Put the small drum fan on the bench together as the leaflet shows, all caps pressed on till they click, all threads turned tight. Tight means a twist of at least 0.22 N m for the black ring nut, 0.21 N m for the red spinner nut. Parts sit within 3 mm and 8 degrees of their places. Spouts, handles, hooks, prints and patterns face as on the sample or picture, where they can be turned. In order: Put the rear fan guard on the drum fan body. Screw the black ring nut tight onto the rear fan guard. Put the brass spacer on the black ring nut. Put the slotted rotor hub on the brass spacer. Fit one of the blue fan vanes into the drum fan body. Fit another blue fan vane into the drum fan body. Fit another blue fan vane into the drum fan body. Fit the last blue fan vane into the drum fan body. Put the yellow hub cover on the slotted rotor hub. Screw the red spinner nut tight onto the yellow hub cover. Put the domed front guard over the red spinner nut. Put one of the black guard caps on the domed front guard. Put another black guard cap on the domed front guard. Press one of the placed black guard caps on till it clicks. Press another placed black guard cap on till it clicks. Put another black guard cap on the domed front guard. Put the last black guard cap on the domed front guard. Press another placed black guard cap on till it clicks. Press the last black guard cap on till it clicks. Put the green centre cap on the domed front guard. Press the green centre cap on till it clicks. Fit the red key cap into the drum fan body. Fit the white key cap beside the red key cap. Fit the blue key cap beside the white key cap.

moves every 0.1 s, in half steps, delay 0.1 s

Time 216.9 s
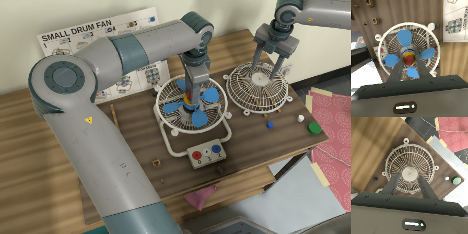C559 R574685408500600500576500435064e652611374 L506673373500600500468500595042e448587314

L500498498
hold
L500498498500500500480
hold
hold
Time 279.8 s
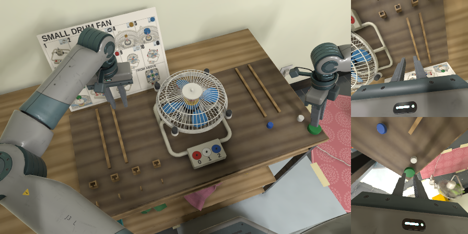C559 R618700363526594478565500576027e682622359 L446678368500600501402500483027e416618288

hold
hold
hold
R501504498
R505516495
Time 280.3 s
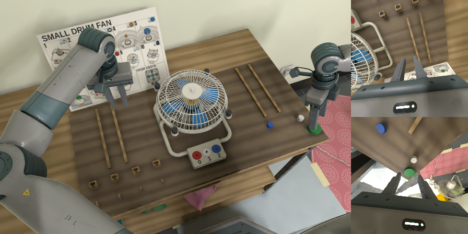C559 R618700363526594478565500576060e682622359 L446678368500600501402500483027e416618288

R508528490
R511538487
R511540487
R512536489
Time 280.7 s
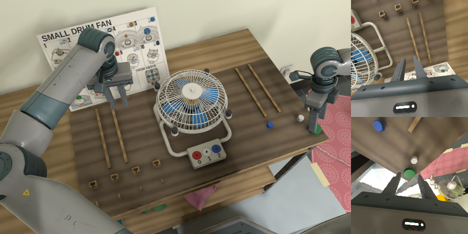C559 R619704362526594478565500576060e683624359 L446678368500600501402500483027e416618288

R508524492
hold
hold
hold
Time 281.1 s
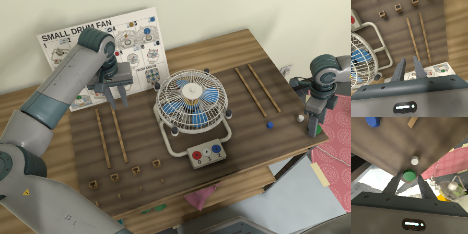C559 R621709361526594478565500576060e684626358 L446678368500600501402500483027e416618288

hold
hold
R500500498
R498500499
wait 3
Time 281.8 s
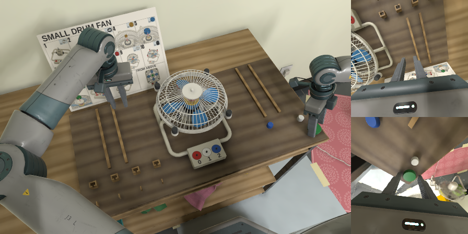C559 R620709361526594478565500576060e684627358 L446678368500600501402500483027e416618288

R501498498500500500460 L492498492
R501498498500500500460 L482498486
R500498498500500500460 L467498477
R498494499500500500490 L460500473
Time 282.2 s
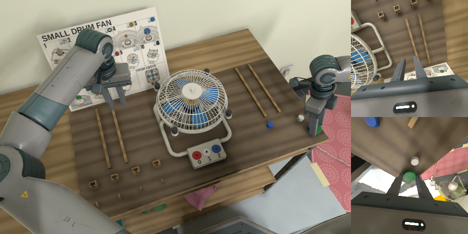C559 R621709361526594478565500576045e684627358 L445678367500600501402500483027e415618287

R494482501500500500490 L460500473
R487464505500500500490 L470500479
R462440512 L482498486
R434422515e440460540
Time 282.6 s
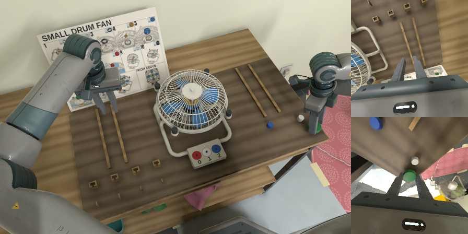C559 R619706361526594478565500576045e684626359 L438678363500600501402500483027e412619282

R401414517e409452558 Le502500501
R380412516e390450563
R368412515e375448560
R365416511
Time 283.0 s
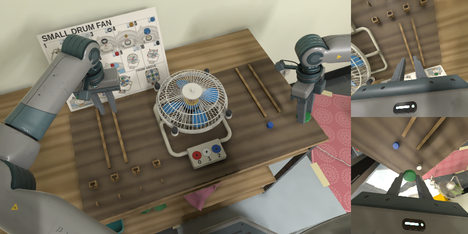C559 R602691364526594478565500576045e671618367 L438678363500600501402500483027e412619281

R365418511
R363416512
R363418512
R365420511e362436516
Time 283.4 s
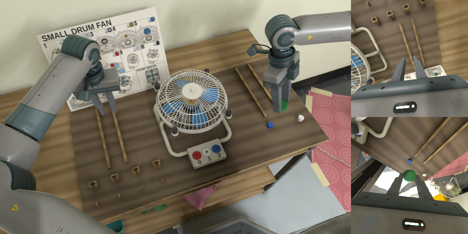C559 R577676366526594477565500576045e648609374 L438678362500600501402500483027e412619281

R363422512e361426504
R361424512e359434496
R357434513e353446487
R355446514e346450477
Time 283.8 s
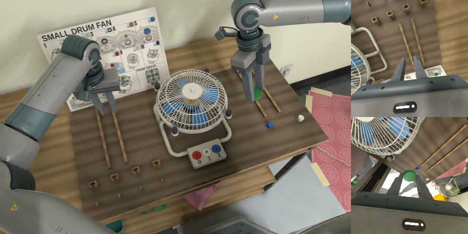C559 R553663368526594477565500576045e623597375 L438678362500600501402500483027e412619281

R351462515e340464470
R349476515e337490467
R355494516
R370508514
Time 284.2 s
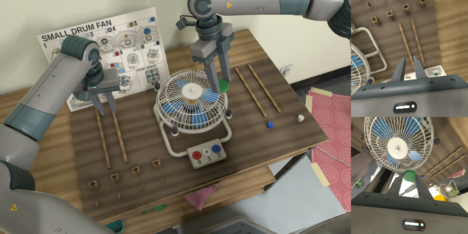C559 R526656371526594477565500576045e595591370 L438678362500600501402500483027e412619281

R402516510
R432516507
R466510504
hold
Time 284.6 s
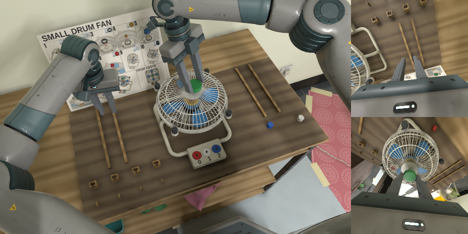C559 R507659372526594477565500576045e572596363 L437679362500600501402500483027e412619281

hold
hold
hold
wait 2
R505498497
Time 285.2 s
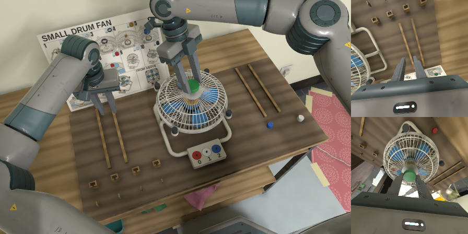C559 R507659372526594478565500576045e572596363 L438678362500600501402500483027e412619281

R506498499
R506498499
hold
hold
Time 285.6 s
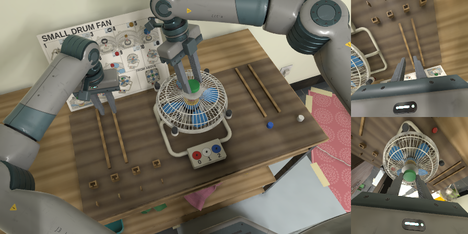C559 R508659372526594478565500576045e572596363 L438678362500600501402500483027e412619281

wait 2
R502502500
R502506500
R501510498
R503514497
R503514497
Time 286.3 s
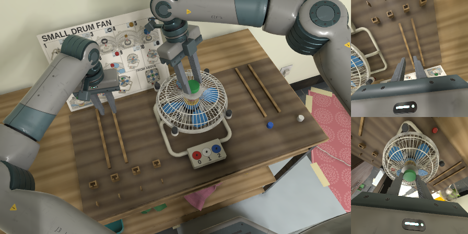C559 R507660372526594478565500576045e572596364 L438678362500600501402500483027e412619281

R504514499
R504514499
hold
R503504497
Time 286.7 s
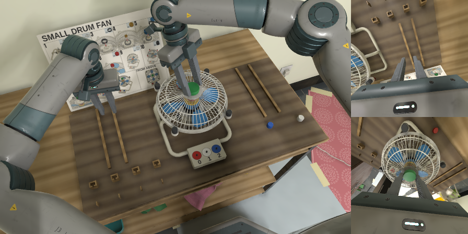C559 R508663372526594478565500576045e573598364 L438678362500600501402500483027e412619281

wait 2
R503504497
R505510497
R507514494
R507518494
R509522494500502500500 L502498500
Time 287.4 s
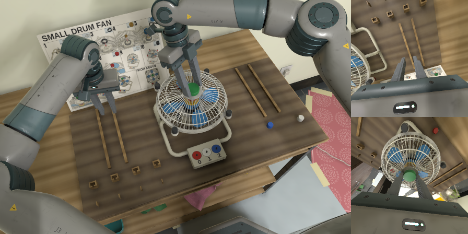C559 R508663372526594478565500576045e573598364 L438678362500600501402500483027e412619281

R509526494
R509526494
hold
R505514497
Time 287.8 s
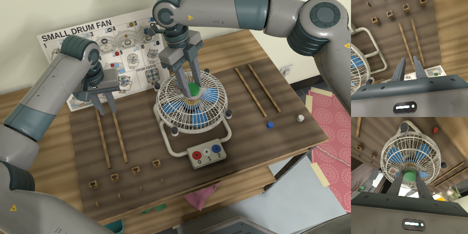C559 R508664372525594478566500575045e574598365 L438678362500600501402500483027e412619281

R503506497
R502498500
R502490500
R502490500
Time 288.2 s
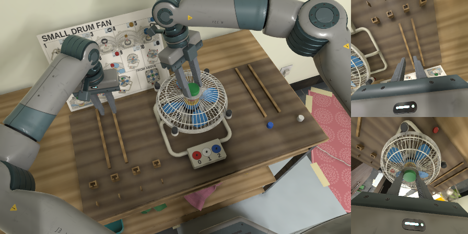C559 R508664372526594478565500576044e573598365 L438679362500600501402500483027e412619281

R501490498
hold
hold
hold
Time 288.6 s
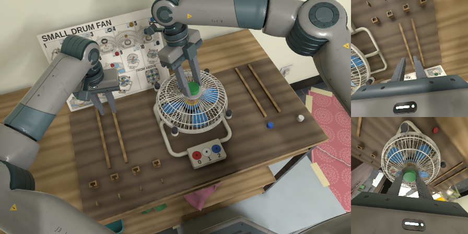C559 R508663372526594478565500576044e573598364 L438678362500600501402500483027e412619281

R504502499
R504504499
hold
hold
hold
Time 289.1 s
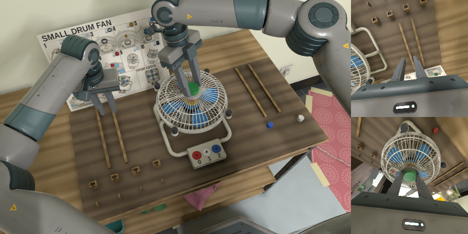C559 R508664372526594478565500576044e573598364 L438678362500600501402500483027e412619281

R501498498500500500510
hold
hold
hold
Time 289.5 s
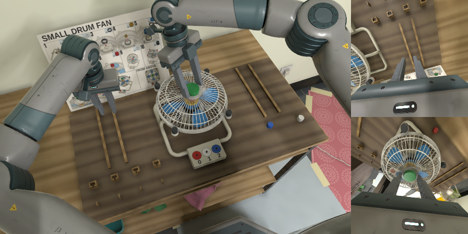C559 R507664372526594478565500576054e573598364 L438678362500600501402500483027e412619281

R504496499
R504484499
R506470500
R518470508
R532480519
